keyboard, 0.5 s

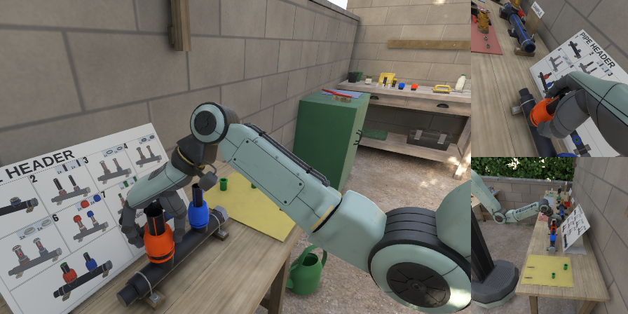R -153 362 379, 0 100 0, -100 0 -6, 52, tips 20 18 149, 31 89 150, 9 89 150, -13 52 67. Base. Camera 475, 1 43 90, 100 -2 0

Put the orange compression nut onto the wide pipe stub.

> r1 e38 x14
